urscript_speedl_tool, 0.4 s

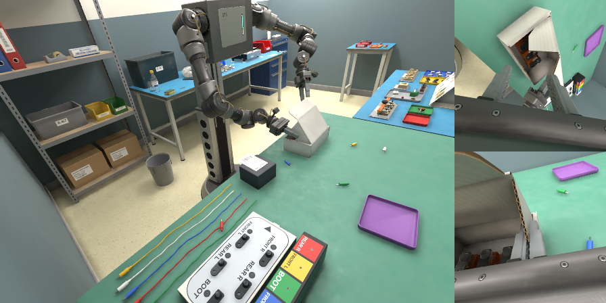R 279 544 927, 73 28 -62, -64 -2 -77, 2. L 380 444 1158, -1 79 -62, 13 -61 -78, 57. Base. Camera 645, -6 54 84, 99 11 0

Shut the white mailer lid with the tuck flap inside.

speedl(in_tool([0.000, 0.000, 0.000, 0.00, 0.00, 0.00]), a=5) # right
rq_move(254) # right
speedl(in_tool([-0.020, 0.195, 0.046, 0.48, -0.52, -1.55]), a=5) # left
rq_move(122) # left
set_base([0.000, 0.000, 0.000])
